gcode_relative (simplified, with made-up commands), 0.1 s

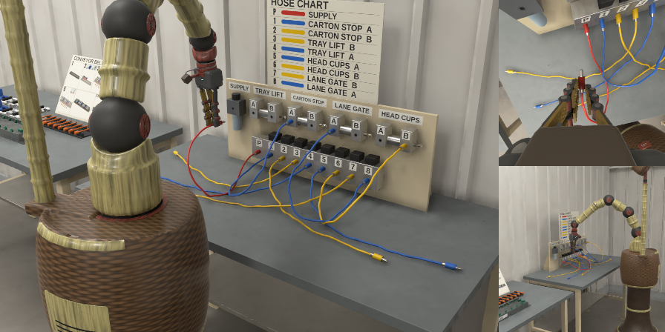R 679 101 226, 8 -6 -100, -47 -88 1, 13. Base. Camera -929 -726 805, 85 37 -38, 39 -92 -2

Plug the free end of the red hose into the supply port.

G91 G1 X22.1 Y9.4 Z0.6 A-0.4 B-0.2 C3.5 S0.3
